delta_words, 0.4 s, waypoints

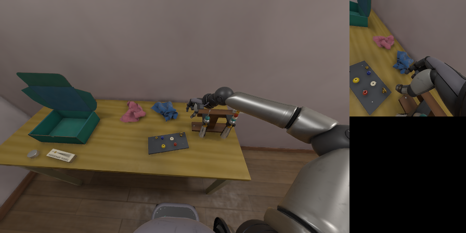R 76 441 402, -33 94 -14, -40 -1 92, 20, tips 12 17 104, 13 62 106, 6 37 62, -8 34 55. Base. Camera 694, 0 76 65, 100 0 0

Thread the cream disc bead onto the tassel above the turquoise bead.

R left 76 down 163 near 4 tipaway 1 ccw 15 tipright 3 close 1t500501500i500499500m500500500r500500500 B500500500
